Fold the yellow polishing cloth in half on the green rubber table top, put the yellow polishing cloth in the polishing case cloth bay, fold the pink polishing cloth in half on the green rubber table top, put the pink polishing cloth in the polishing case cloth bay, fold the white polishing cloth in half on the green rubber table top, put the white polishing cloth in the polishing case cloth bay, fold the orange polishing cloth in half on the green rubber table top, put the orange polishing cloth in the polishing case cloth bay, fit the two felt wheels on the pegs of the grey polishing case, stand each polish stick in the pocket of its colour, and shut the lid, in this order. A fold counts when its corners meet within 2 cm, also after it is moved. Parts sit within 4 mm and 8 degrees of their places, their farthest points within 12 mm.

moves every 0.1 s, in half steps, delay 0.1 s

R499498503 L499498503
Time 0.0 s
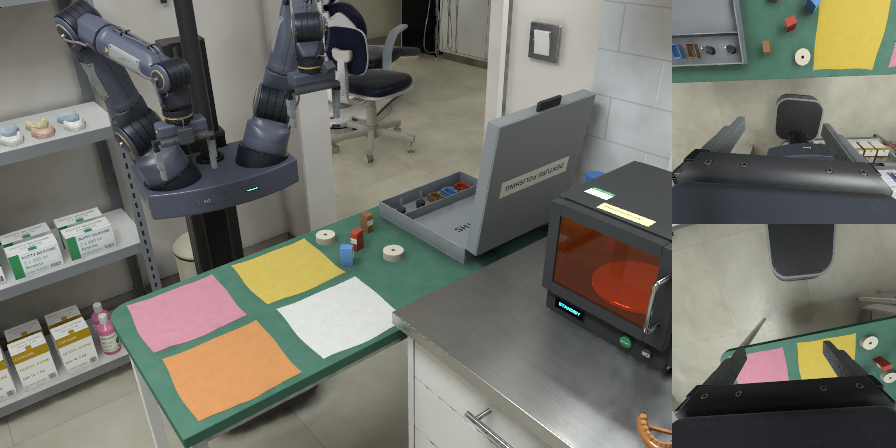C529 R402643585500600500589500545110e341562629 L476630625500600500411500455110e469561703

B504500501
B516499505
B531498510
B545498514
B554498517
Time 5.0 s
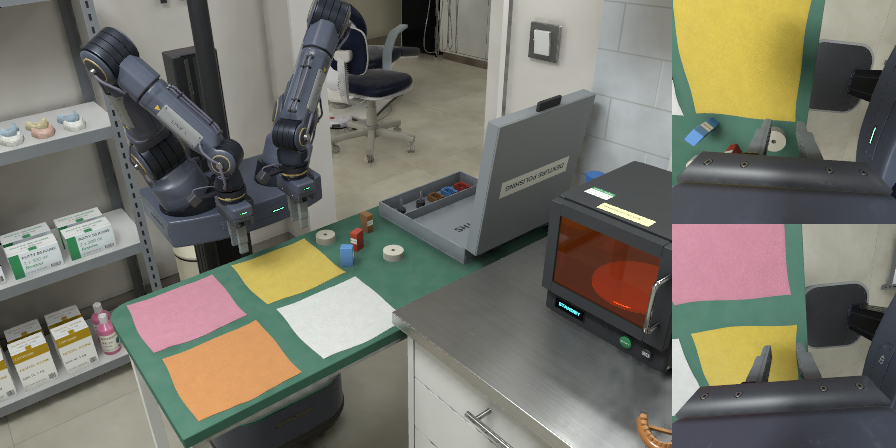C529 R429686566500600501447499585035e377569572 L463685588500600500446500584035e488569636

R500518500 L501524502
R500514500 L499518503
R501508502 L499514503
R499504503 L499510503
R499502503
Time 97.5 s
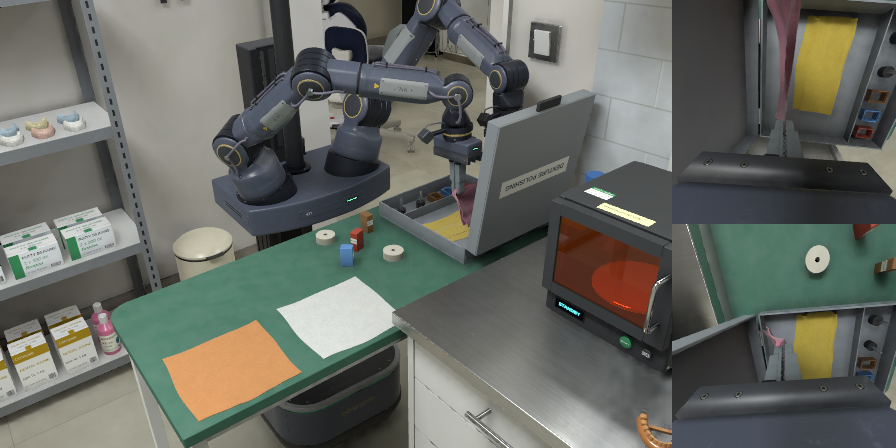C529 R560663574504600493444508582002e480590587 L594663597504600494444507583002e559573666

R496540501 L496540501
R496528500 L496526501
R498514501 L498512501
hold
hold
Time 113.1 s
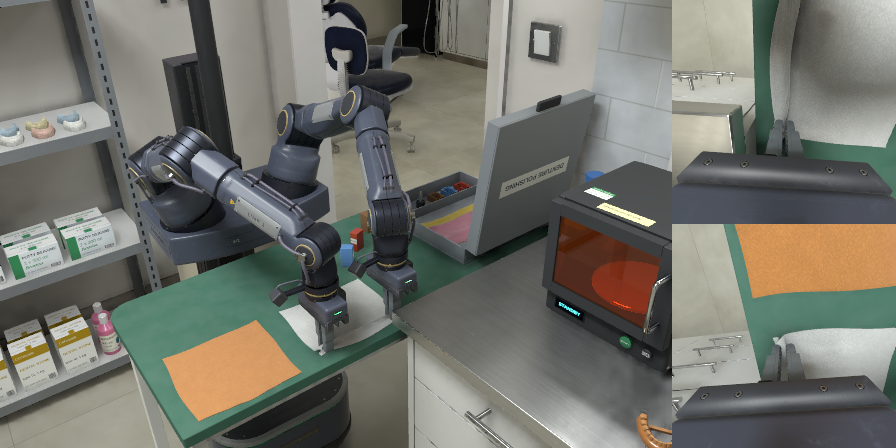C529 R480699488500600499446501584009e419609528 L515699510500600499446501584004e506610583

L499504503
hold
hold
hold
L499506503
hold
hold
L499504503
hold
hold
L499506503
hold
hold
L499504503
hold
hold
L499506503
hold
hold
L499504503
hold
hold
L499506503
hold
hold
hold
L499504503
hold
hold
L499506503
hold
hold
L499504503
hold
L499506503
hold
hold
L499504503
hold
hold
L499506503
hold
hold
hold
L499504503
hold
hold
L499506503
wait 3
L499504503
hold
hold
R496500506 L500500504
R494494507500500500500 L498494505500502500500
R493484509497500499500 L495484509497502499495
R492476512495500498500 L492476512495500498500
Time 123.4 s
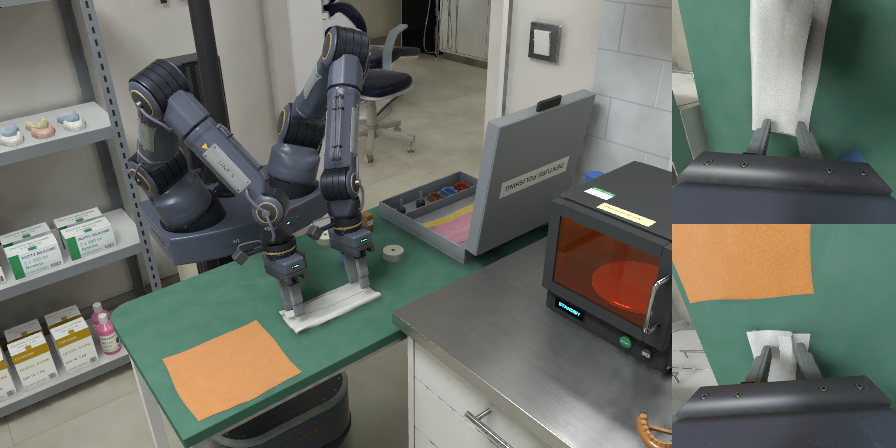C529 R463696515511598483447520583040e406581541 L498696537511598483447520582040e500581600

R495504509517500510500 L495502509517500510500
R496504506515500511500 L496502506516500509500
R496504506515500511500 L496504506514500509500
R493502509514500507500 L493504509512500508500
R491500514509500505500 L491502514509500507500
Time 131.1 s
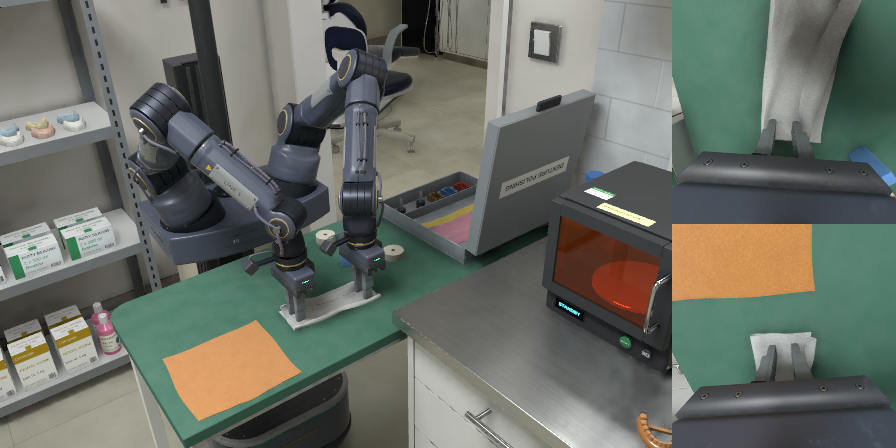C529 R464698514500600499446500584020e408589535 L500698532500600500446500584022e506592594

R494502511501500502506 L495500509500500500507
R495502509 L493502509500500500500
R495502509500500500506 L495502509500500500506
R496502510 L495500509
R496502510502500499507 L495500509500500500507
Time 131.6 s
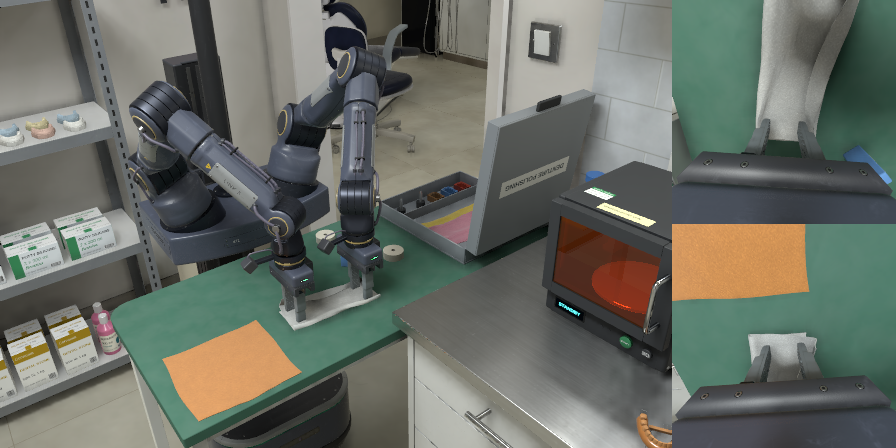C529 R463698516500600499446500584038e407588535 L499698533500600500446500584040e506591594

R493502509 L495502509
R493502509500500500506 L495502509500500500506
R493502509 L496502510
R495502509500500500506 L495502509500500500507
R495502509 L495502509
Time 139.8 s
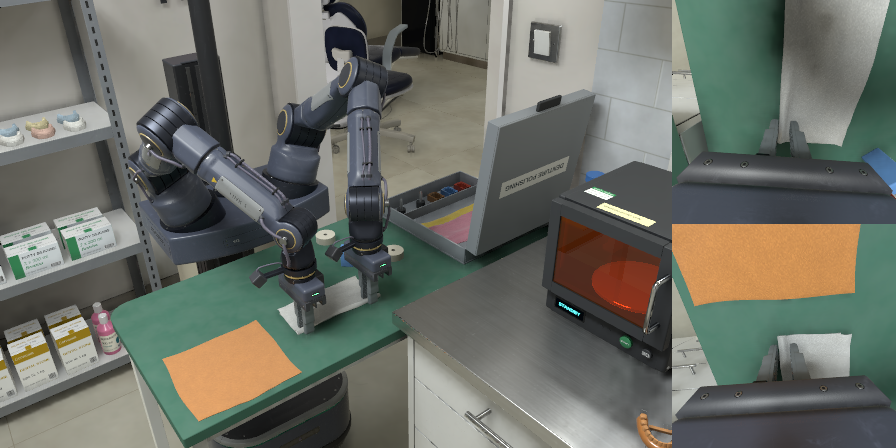C529 R469698503500600500446500584013e411595531 L503699526500600500446500584013e506596591

R497504503500500500496 L498502505500500500496
R497502503 L496504506
R496502506500500500497 L495504509500500500497
R494504507
R493506505 L495504509
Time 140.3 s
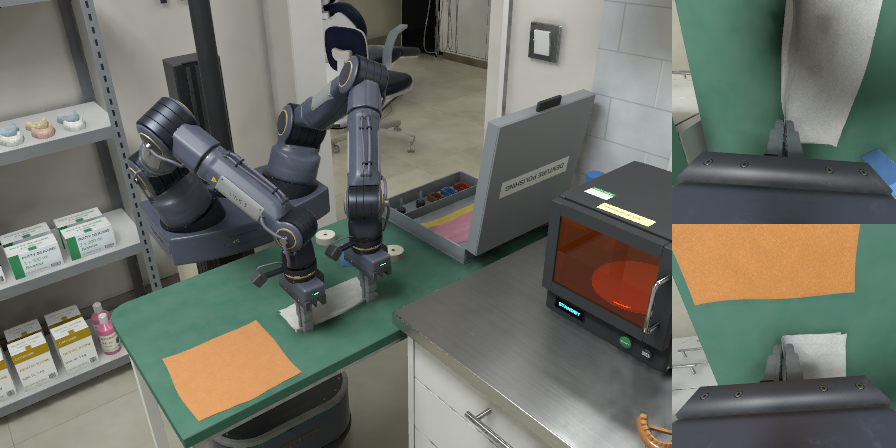C529 R469698504500600500446500584003e410595531 L503698527500600499446500584003e506595592

R494504502 L495504509
R493504503
L497504508
hold
hold
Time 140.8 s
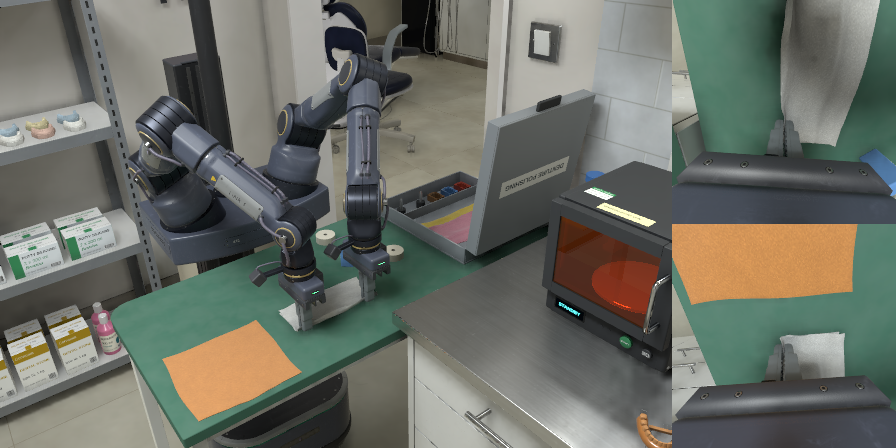C529 R469698504501600499446501584003e410594531 L502698527500600499446501584003e506594592

hold
R493498503 L497498508
R493492505 L497492508
R493484505 L497484508
R494476507 L494474507
R494466511 L492466512
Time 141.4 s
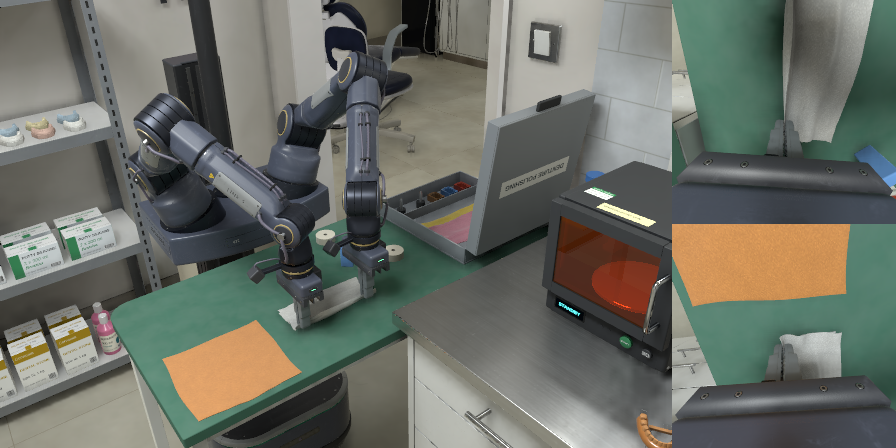C529 R468696505500600500446500584003e409593532 L502696528500600500446500584003e506593593

R491460516 L489462515
R487456520 L488458520
R485454523 L485454523
R486452525 L484452526
R485454523 L485452523
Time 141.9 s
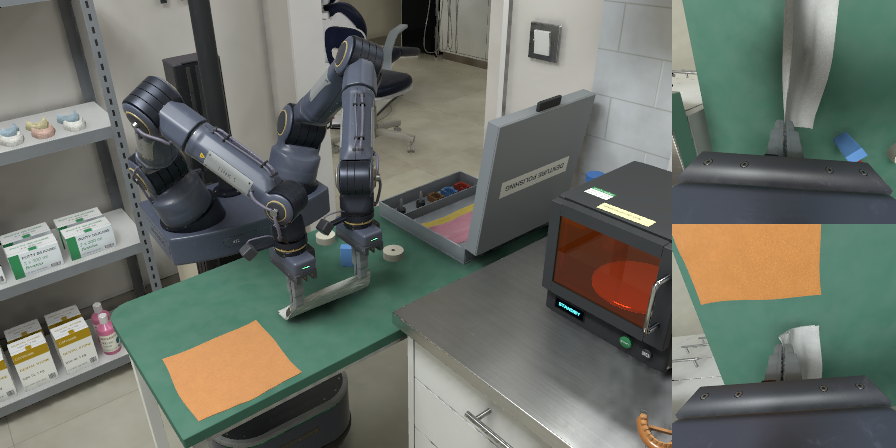C529 R465685509500600499446501584003e405586536 L499686533500600500446500584003e505586599

R487452520 L487452520
R488450518 L490450517
R491448514 L491448514
R493448514 L492448512502500499500
R494448511 L494448511
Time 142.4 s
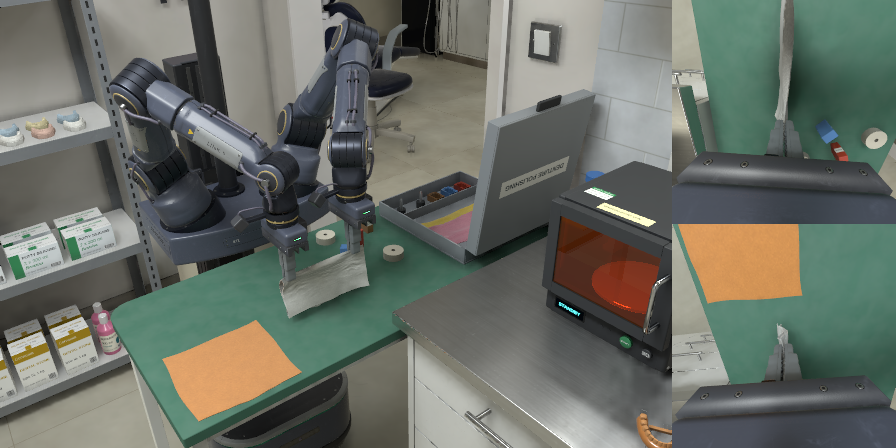C529 R462671514500600499446501584003e398577542 L496671537500600500446500584003e502577607

R494448511 L494446511
R494448511 L492446512
R493448514 L491450514
R487452520 L488454520
R481460529 L483462528
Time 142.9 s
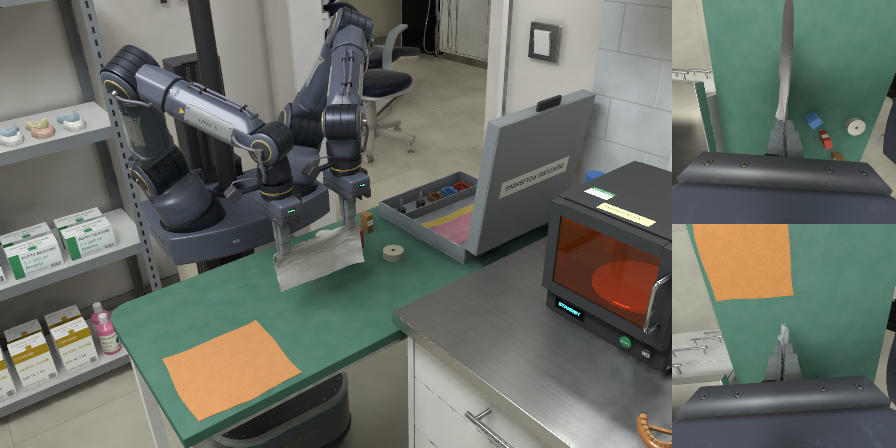C529 R461659517500600500446500584003e394573546 L494659540500600500446500584003e501573613

R476474537 L476474537
R473486541 L473484541500502500500
R475492540501502502500 L475490540
R476494537 L476494537
R480498532 L480498532
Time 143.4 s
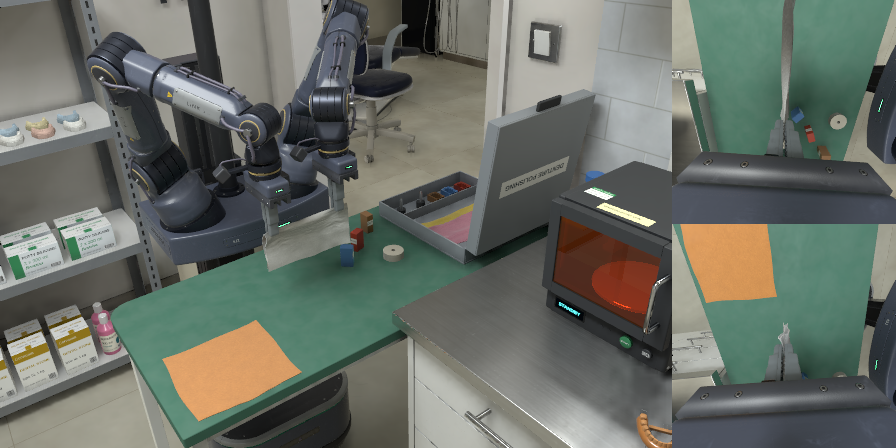C529 R455653526500600500446500584003e387568553 L488653550500600500447500585003e499568622

R483498526 L483498528
R487498520 L488498520
R491498514 L491498514
R497498508
hold
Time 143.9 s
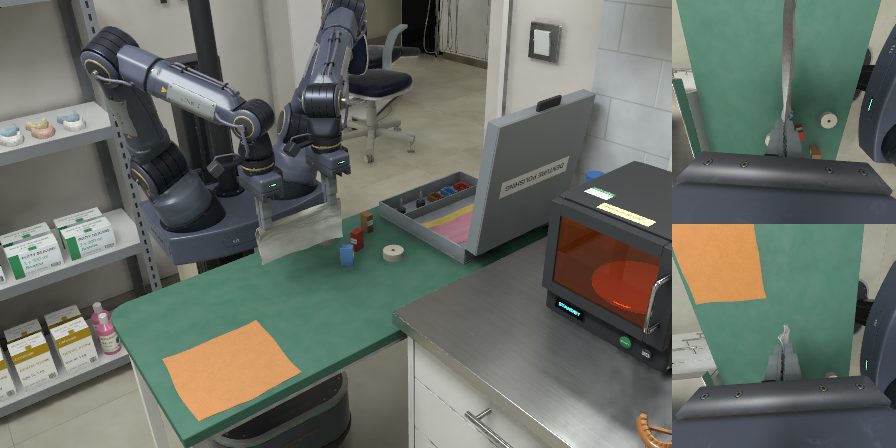C529 R451653532499600500447500585003e383566556 L485653555500600500447500585003e497566627

hold
hold
hold
hold
hold
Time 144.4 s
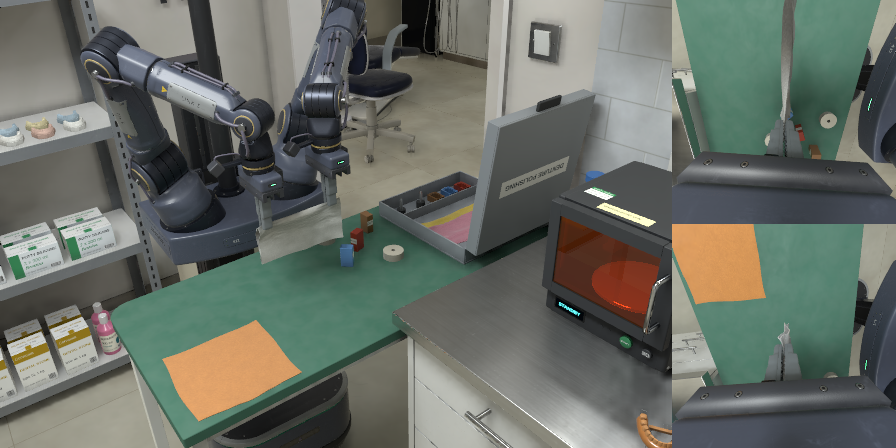C529 R451653532499600500447500585003e383566556 L485653555500600500447500585003e498566627

hold
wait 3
B500501500
B500507500
B499519500
B499534500
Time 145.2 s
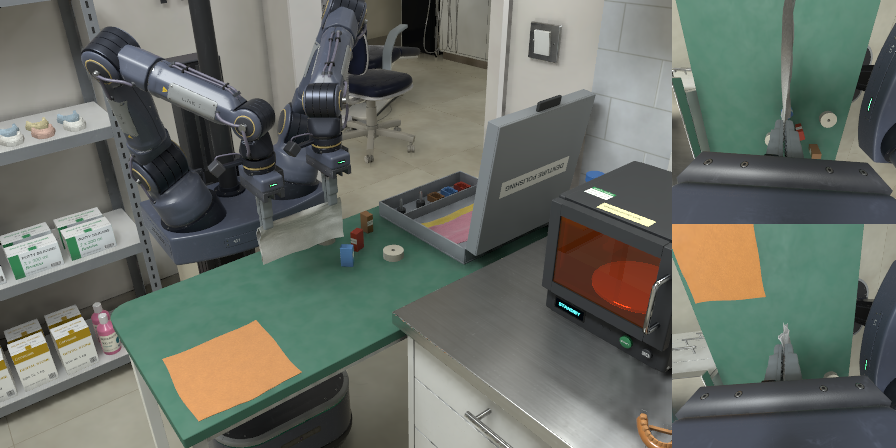C529 R453653533500600500447500585003e385566558 L487653556500600501447500585003e500566628

R505498507 B498547500
B498555499
B498559499
B498563499
B498560500
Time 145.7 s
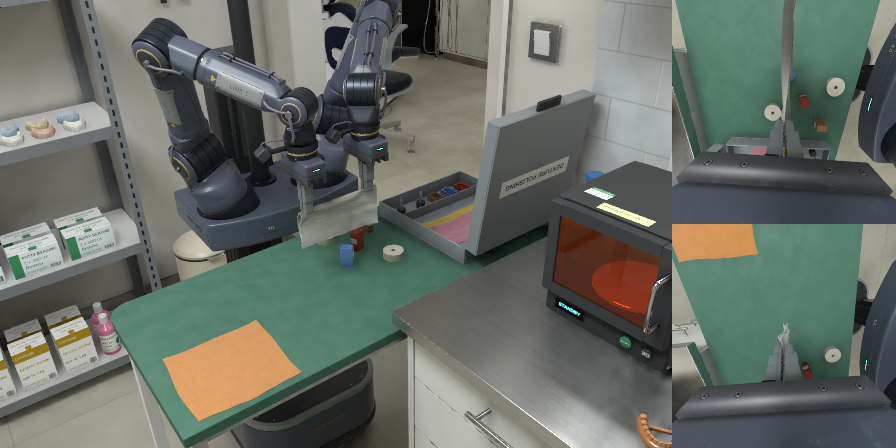C529 R475653548499600500447500585003e404566571 L509653571500600501447500585003e519566641

B498556500
B498547500
B498536500
B499523500
B500510500
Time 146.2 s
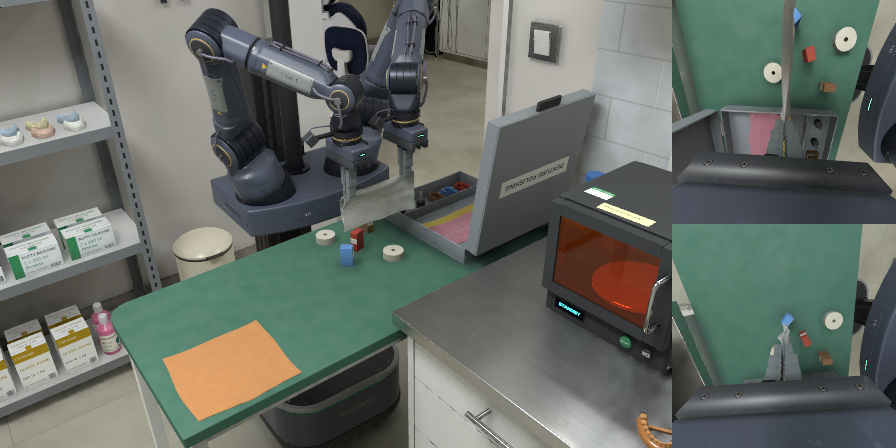C529 R497653563499600500447500585003e426566587 L530653586500600500447500585003e541566657

hold
hold
hold
hold
hold
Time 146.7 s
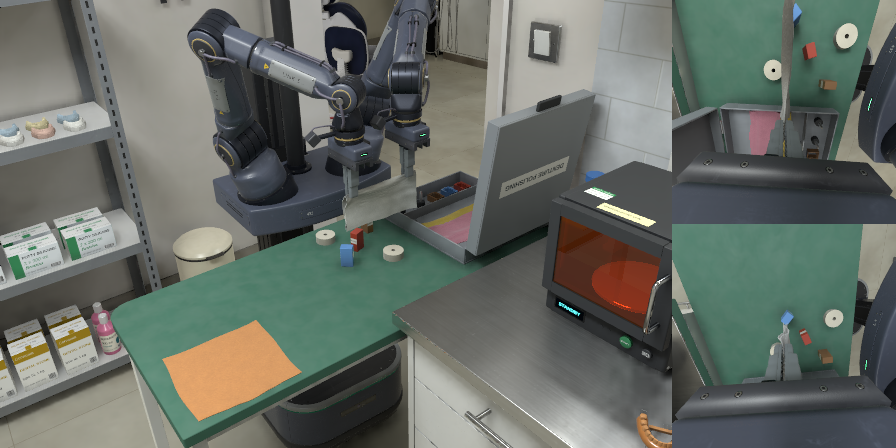C529 R497653563499600500447500585003e429566588 L531653586500600500447500585003e544566658

hold
hold
R506498510 L506498510
R516500519 L516500519
R528500532 L527500530
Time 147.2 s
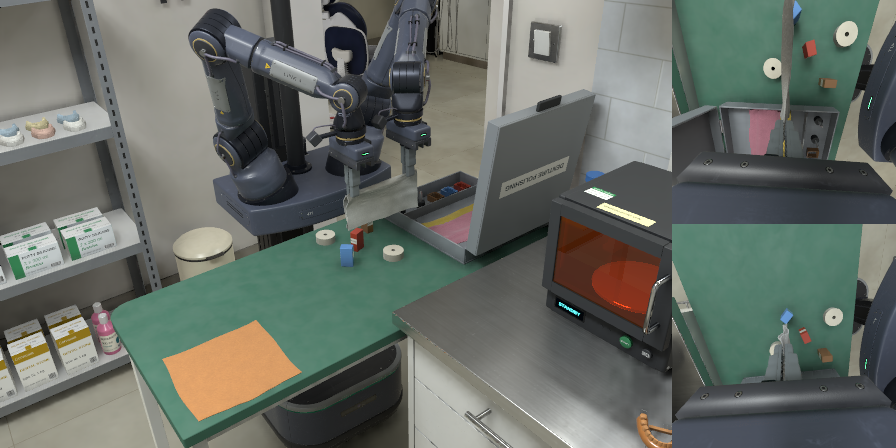C529 R499653565499600500447500585003e430566588 L532653588500600500447500585003e544565660

R537500539 L538500541
R546500551500498500500 L546500551500498500500
R553500558 L555500558
R557500561 L557500561
R557500561 L557500561500498500500
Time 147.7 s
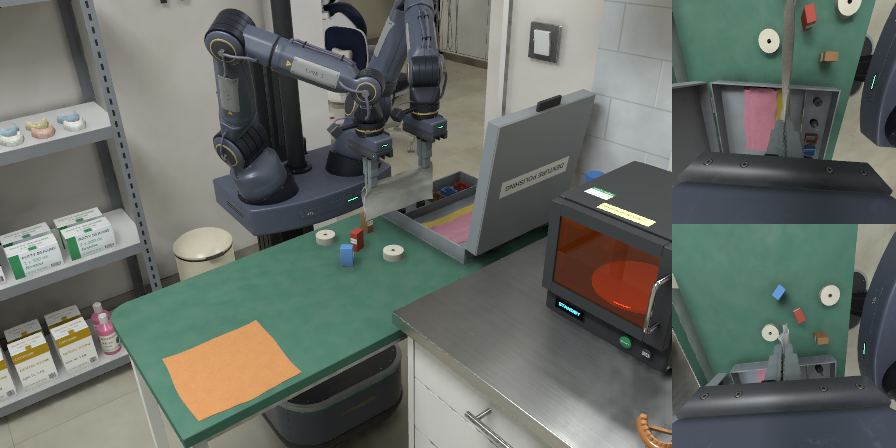C529 R512654578499600500446500584003e439567588 L545654601500600500446500584003e545563673

R556500559499498498500 L556500559
R553500558 L555500558
R553500558 L555500558
R554502560502498499500 L556500559
R556502559 L554500560500498500500
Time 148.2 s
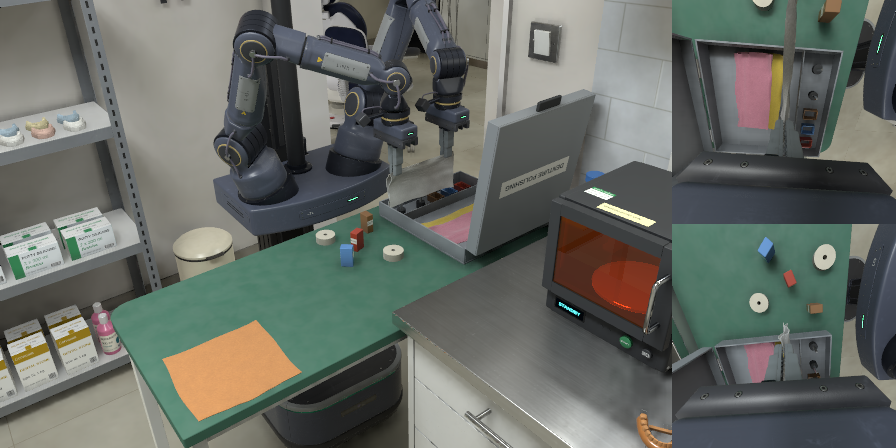C529 R527654594499600500445500583003e453569591 L561654617500600500446500584003e543562685

R555504558 L553504558
R546522551 L548522550
R535544540499498498500 L535542540501498497500
R520554522 L519554520
R503554507 L505554507
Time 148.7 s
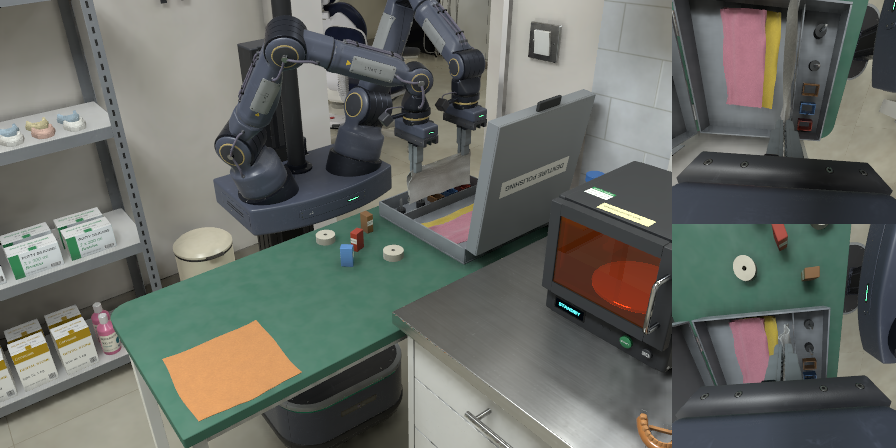C529 R538661605500600500444500583003e465573594 L572661628500600500444500583003e542562689

R496544501 L496544501
R496530500 L496530501
R496514501 L498514501
L498502501
R498498501
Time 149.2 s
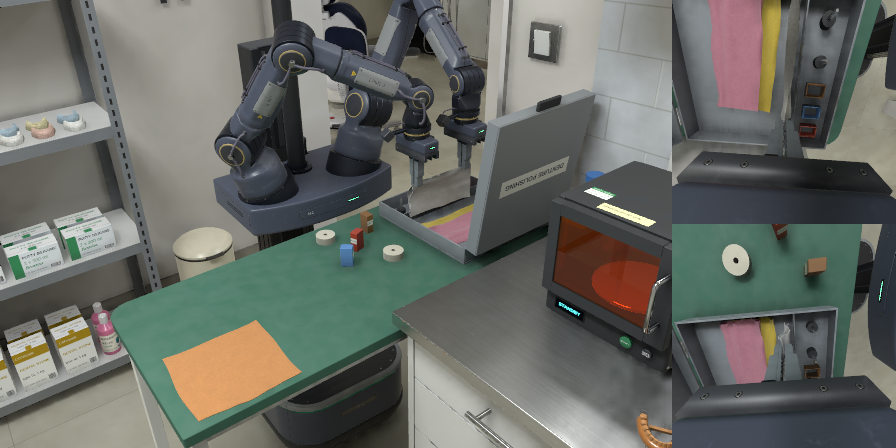C529 R538669606500600500444500583003e469576594 L572669629500600500444500583003e545563685

hold
hold
hold
R497498499 L496498500
hold
R496498500 L497498499
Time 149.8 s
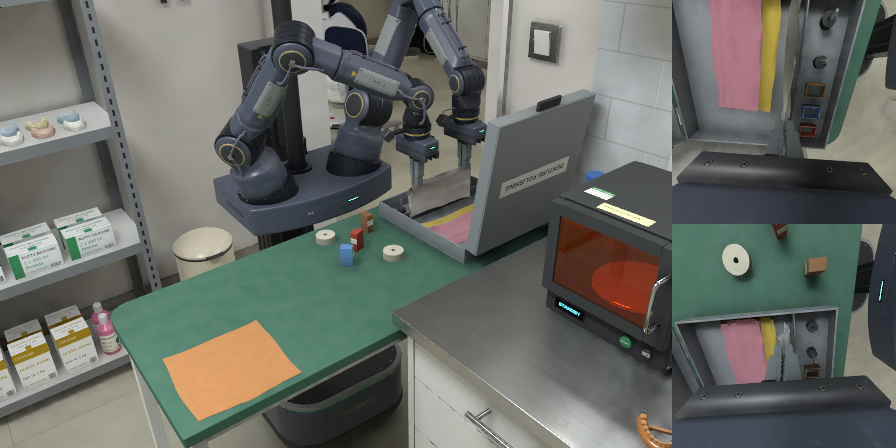C529 R538669606500600500444500583003e469576594 L572669628500600500444500583003e545563685

L497498499
hold
hold
R497502499 L498502501
R499506498 L499506498
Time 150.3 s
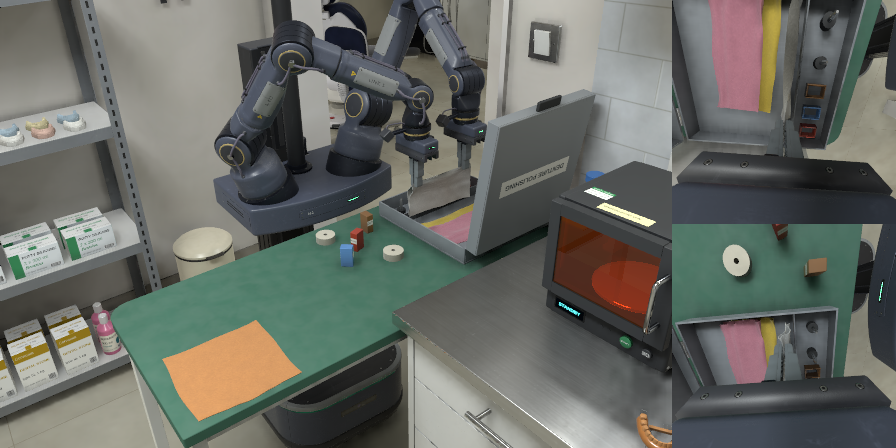C529 R538669606500600500444500583003e469576593 L572669628500600500444500583003e546563685

R500512496 L500510496
R503516492 L504514494
R506518489 L507518491
R509520486 L507520484
R510522481 L510520481
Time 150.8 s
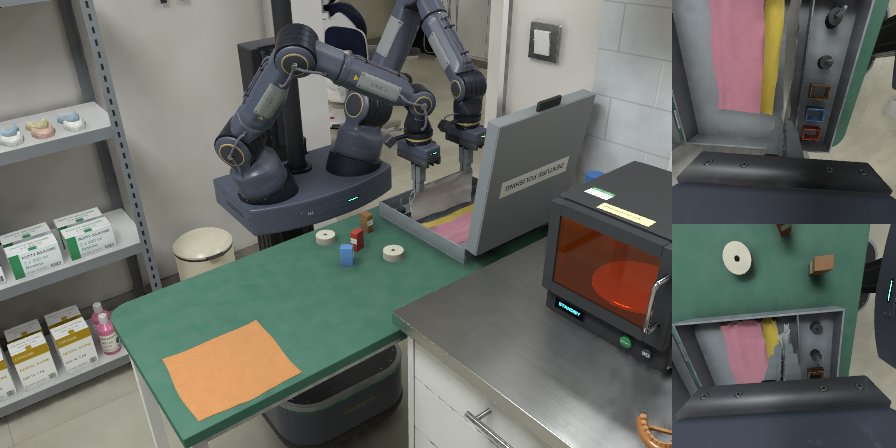C529 R540673604500600500444500583003e472578592 L573673626500600500444500583003e549565680

R511520478 L511520478
R513518478 L513518478
R513518478 L513518480498500501500
R512520480 L512518480
R512520480 L510520481
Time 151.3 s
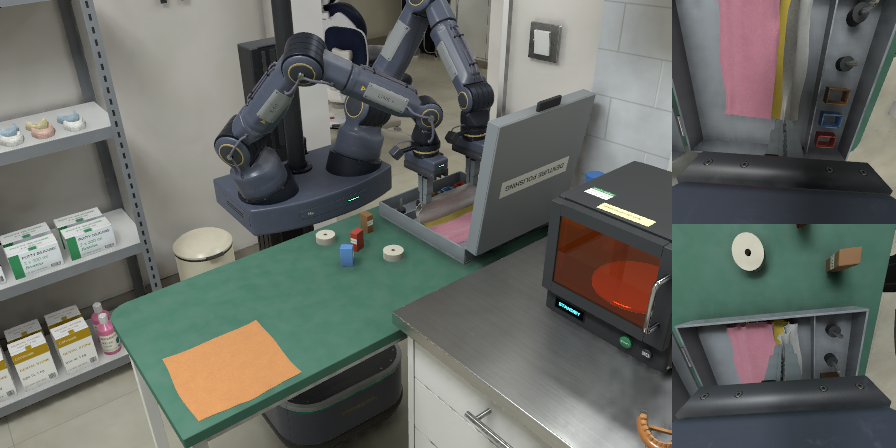C529 R544679598500600500444500583003e476583590 L577679621500600500444500583003e554568673

R512520480 L512520480
R512522480 L512520480
R512522480 L512520480
R510522481 L512522480
R510522481500500500500 L512520480
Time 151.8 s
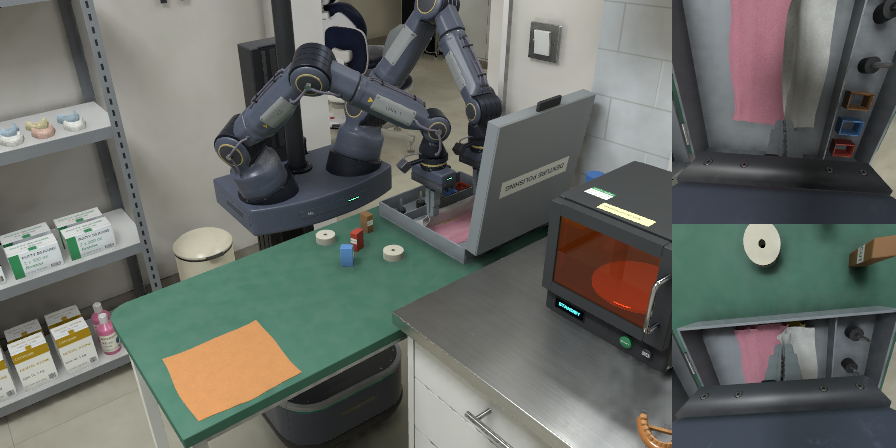C529 R547685593500600500444500583003e479587588 L581685615500600500444500583003e558571668

R511522478 L512520480
R512520480 L512520480
R510518483 L510520483
R509516484 L509516486
R507512486 L506512487
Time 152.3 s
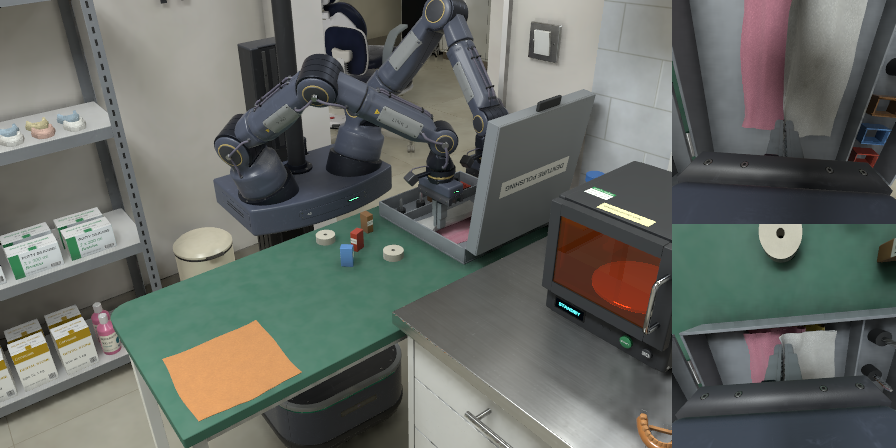C529 R551691587500600500444500583003e483594585 L585691610500600500444500583003e563577660

R504508490 L503506490
R502506495 L500504494
hold
L499498498
hold
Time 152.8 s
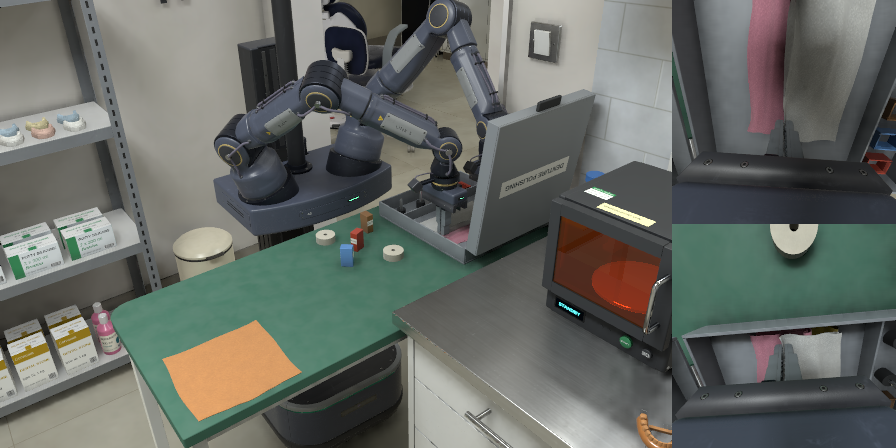C529 R552693585500600500444500583003e484596585 L586693608500600500444500583003e564578659

L498498501
hold
R497498499500500500507 L498498501500498500508
R500496496 L501500497
R501496493500498500517 L504500494502500499518
R503498492 L505500491
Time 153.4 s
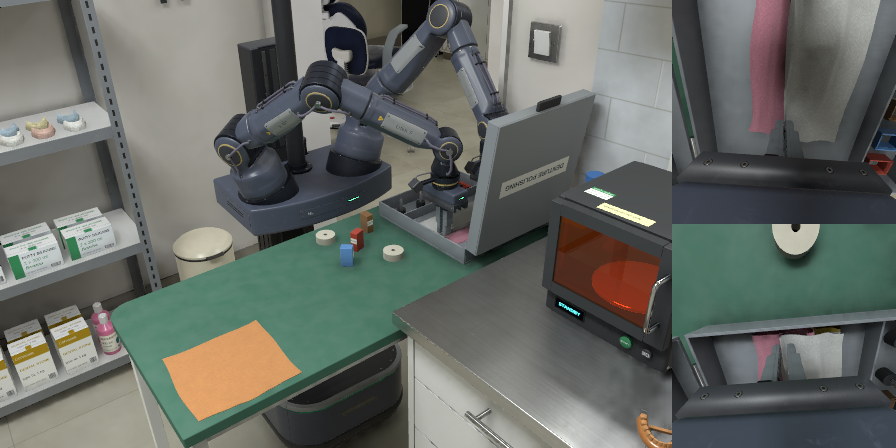C529 R553693584500600500443500582020e484596584 L587693607500600500443500582011e564579658

R503498492500500500504 L503496490500500500514
R503494492 L501494493
R500488496499500498504 L500488496499500498504
R499480498 L499478498
R498472501500500500507 L498472501500500500507
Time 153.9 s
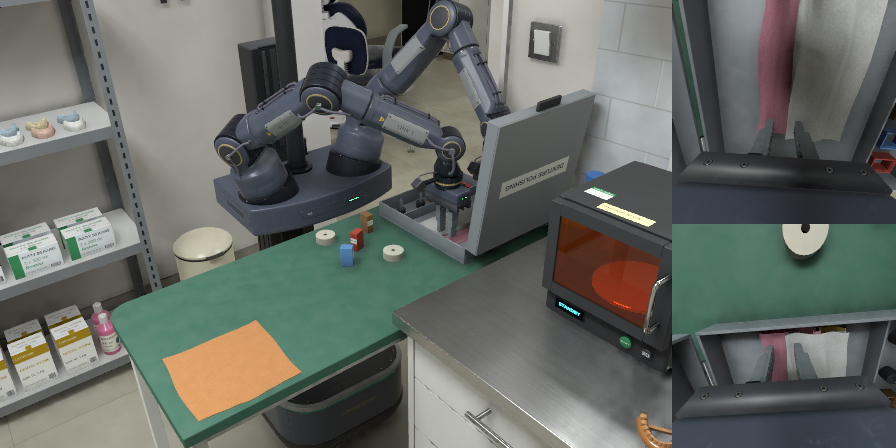C529 R554691582500600500443500582028e484596584 L588691605500600500443500582029e564578658

R498470501 L496470501
R498462501 L498462501
R496448501 L498450501
R493434499 L493434499
R485422495500502500500 L485422495
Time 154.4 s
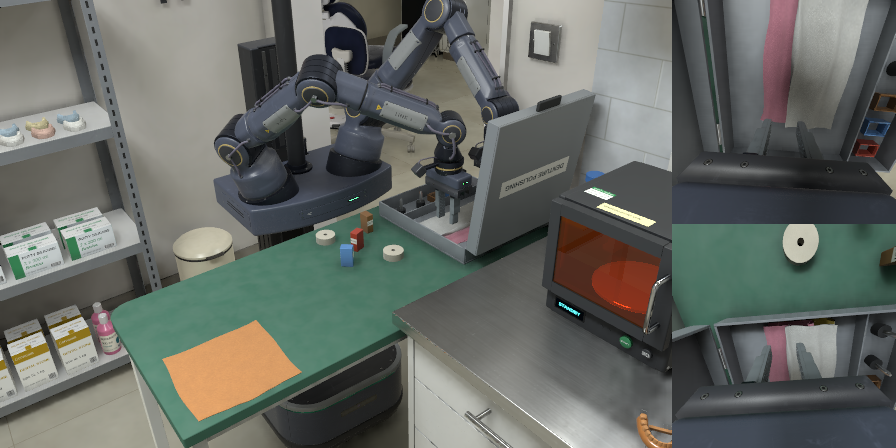C529 R554679582500600500443500582035e481591586 L587679605500600500443500582036e560574663

R469428487 L471428488500502500500
R445448475 L447446476
R426474465 L429472464
R420488461500502500500 L420488461
R418496462 L418498462500502500500
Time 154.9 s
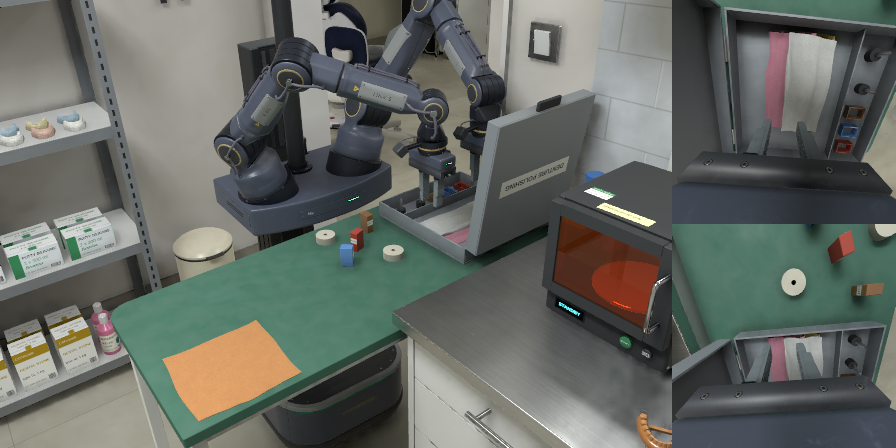C529 R539667575500600500445500583035e466581583 L574667598500600500444500583036e554570663

R416500462 L418500462
R415500461 L417500460
R415500461 L417500460
R416498462500502500500 L420500461500502500500
R418498462 L420498461
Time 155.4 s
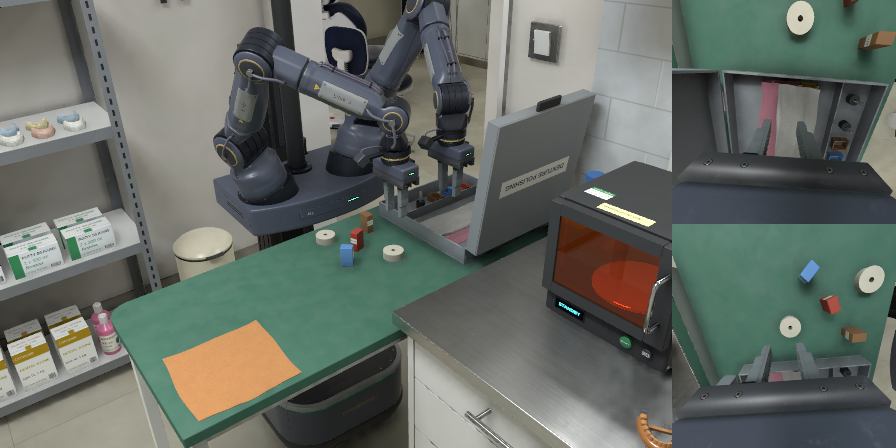C529 R518667565500600500445500584035e448574580 L552668587500600500445500584036e549570655

R421500465 L422498462
R432500469 L434500468
R445500475 L445500475
R461500483 L461498483
R475498491 L477498490
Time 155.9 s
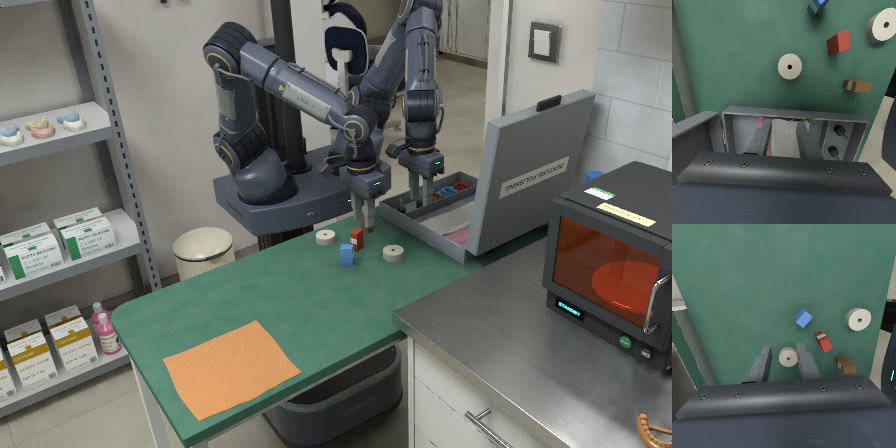C529 R501668556501600500445500584035e436571580 L536668579500600500445500584036e544571647

hold
hold
hold
R501498502500502500500 L499498503
hold
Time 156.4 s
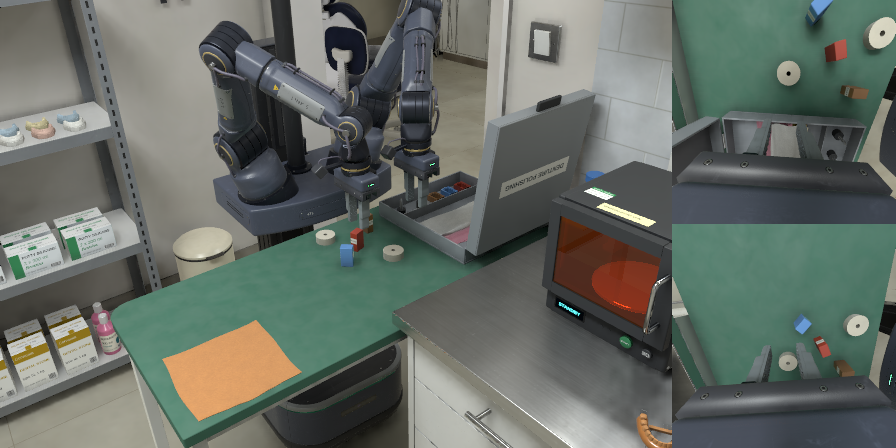C529 R500668556500600500446500584035e435571580 L535668578500600500445500584036e544571646

L499500503
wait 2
L499498503
hold
L499498503
B500496500
B500489500
B500479500
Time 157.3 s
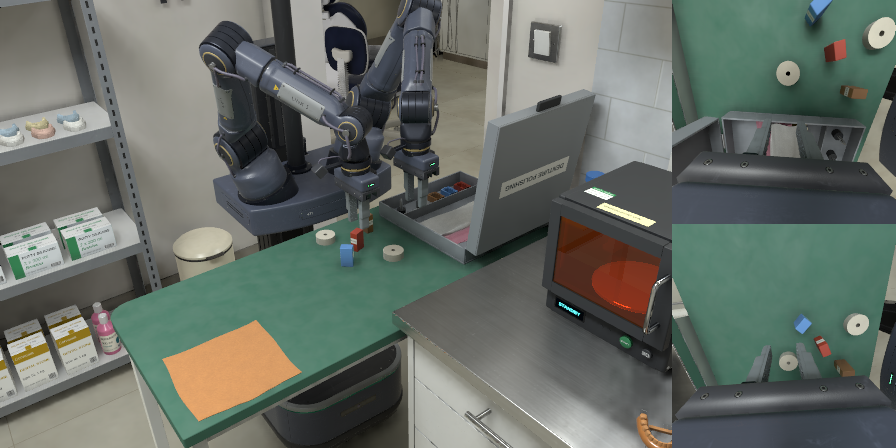C529 R499667556500600500446500584035e433571579 L534668578500600500445500584036e542571645

B501470500
B501462500
R496500500 B501455499
B501448499
B501443500
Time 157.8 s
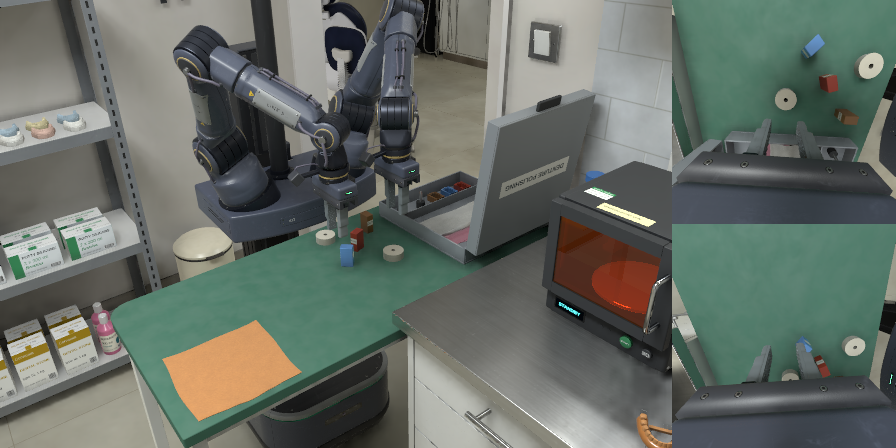C529 R483668545500600500446500584035e415571567 L518668567500600500446500584036e525571633

B501438500
B501434499
B501431499
B501430499
B502428500
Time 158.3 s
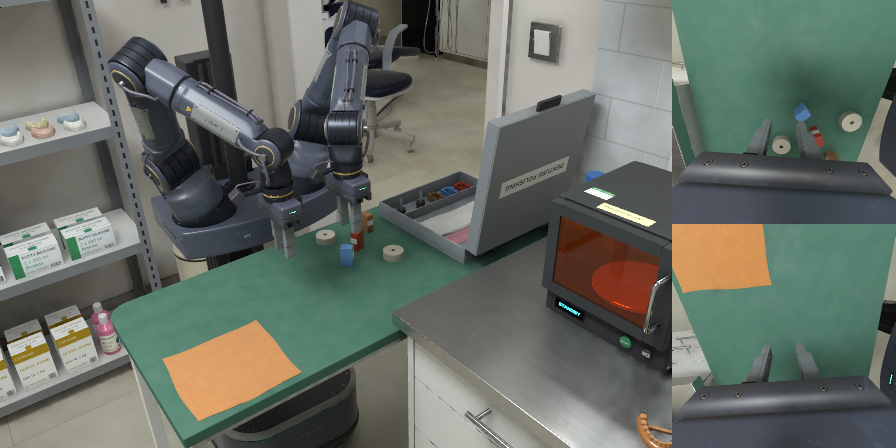C529 R454668526500600500447500584035e385571548 L489668548500600500446500584036e495571614

B502431500
B501431500
B501435499
B501440499
B501444499
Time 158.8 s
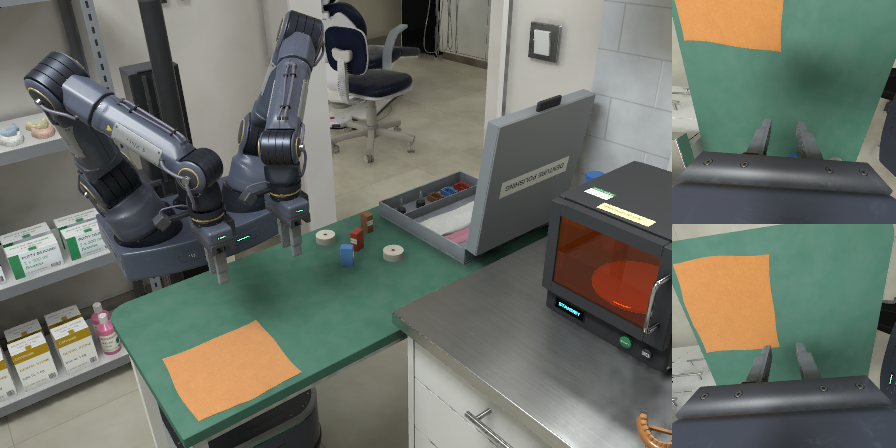C529 R425668507500600500447500585035e361571532 L460668530500600500446500584036e470571598

B501450500
B501457500
B501465500
B500474499
B500482500
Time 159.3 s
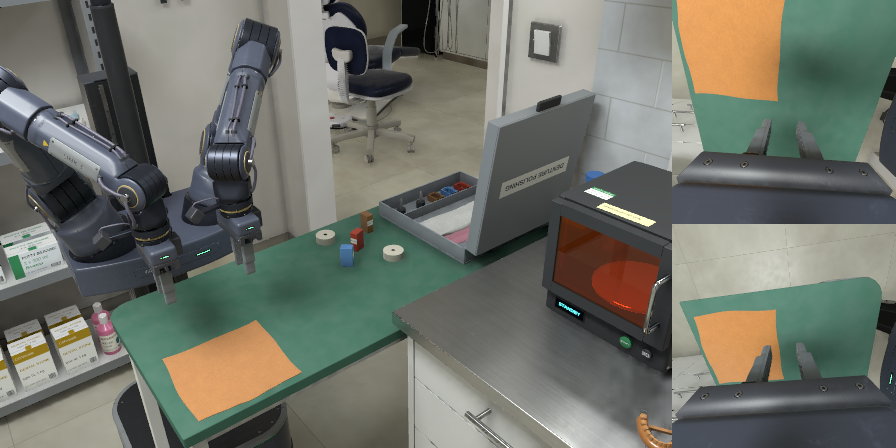C529 R403668493500600500447500585035e338571517 L438668515500600500446500584036e447571582

B500492500
hold
hold
hold
hold
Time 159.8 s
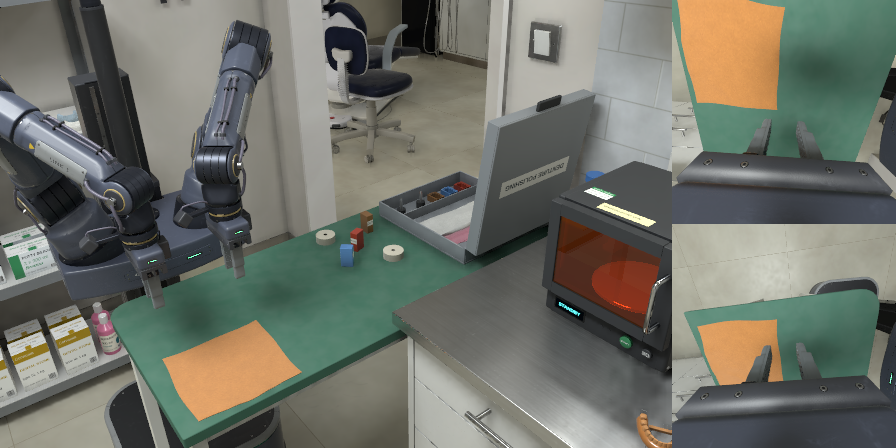C529 R401668491500600500447500585035e336571515 L436668514500600500446500584036e445571581

hold
hold
R504500494 L504500494
R509502486 L509502486
R516504476 L516504476
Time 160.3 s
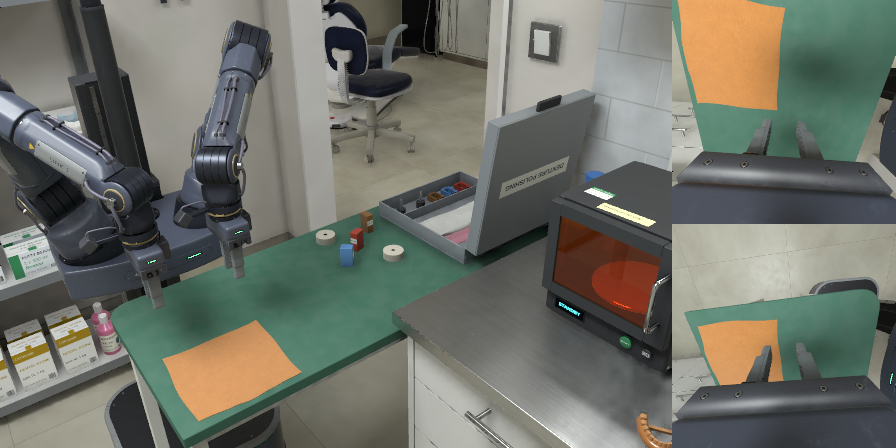C529 R401668490500600500447500585035e337572515 L436668512500600500446500584036e446572580

R522506468 L522504468
R530506456 L529506454
R533508448 L533508448
R535510443 L534510445
R535510443 L535508443
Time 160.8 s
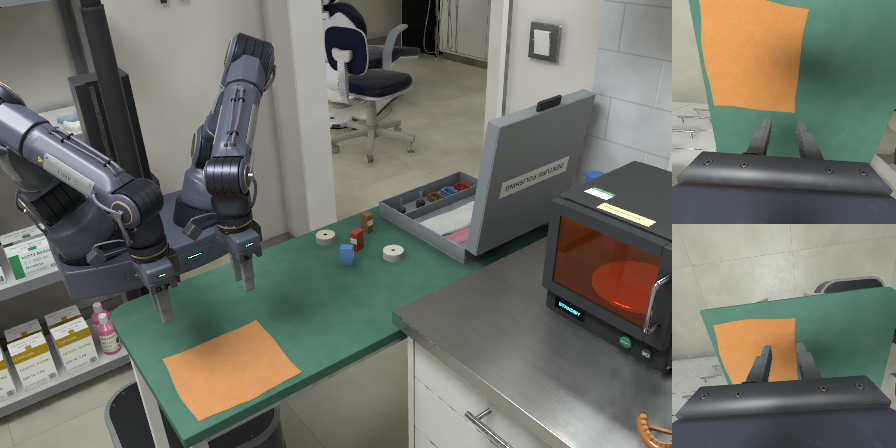C529 R408670479500600500447500585035e345579508 L443670501500600500446500584036e448578571

R537508442 L537508442
R536508445 L536508445
R536512445 L536510445
R536514445 L535514443
R535520447 L532520446
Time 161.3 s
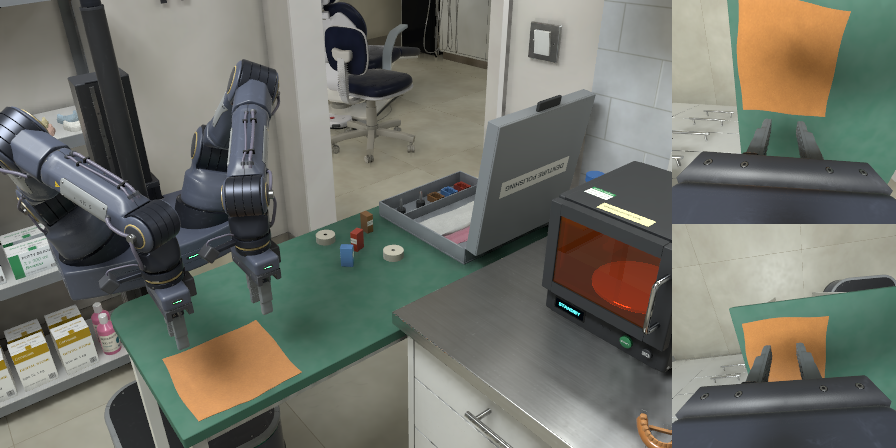C529 R419673463500600501447500585035e356591501 L453673485500600500446499584036e449591558

R532528451 L532528451
R527540459 L527540459
R522552468 L520552468
R512560482 L512560482
R504562494498498501500 L504562494
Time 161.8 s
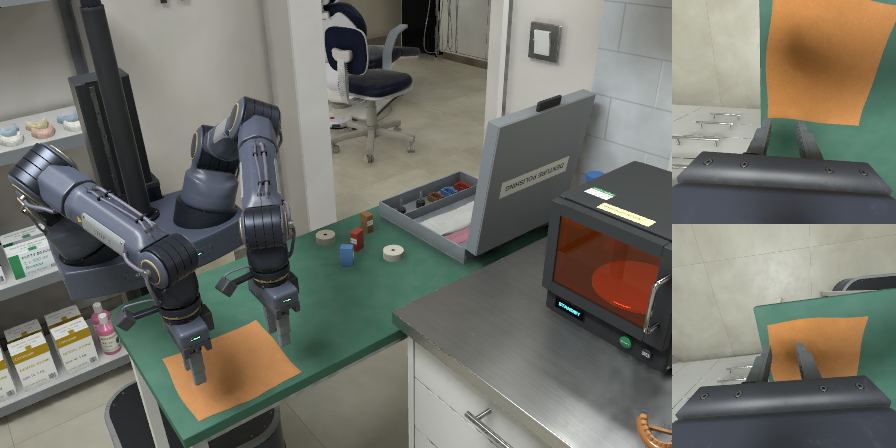C529 R426682452500600501447499585035e364603497 L460682474500600501446499584036e449604549

R500556500 L500556500
R499548503 L499548503
R499534503 L499534503
R499522503 L499524503
R499510503 L499510503
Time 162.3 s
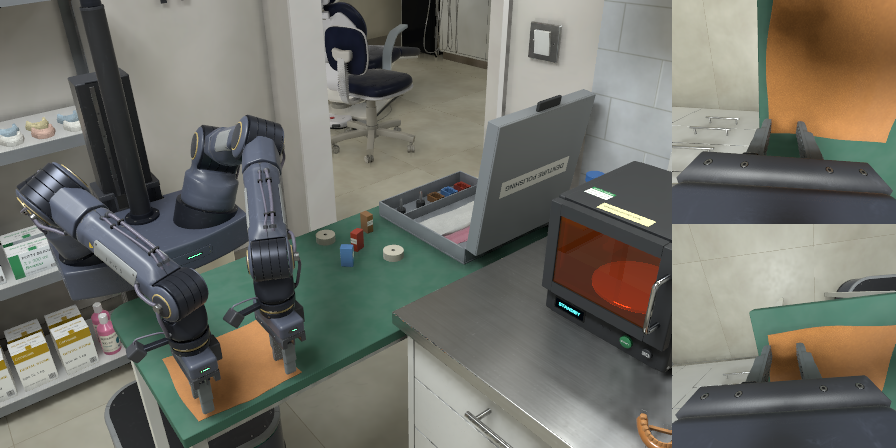C529 R426696451500600500446500584035e367610495 L461696473500600500446500584036e450611546

hold
R499498503
hold
R498498501
R498500501 L499502503
R499504503 L499504503
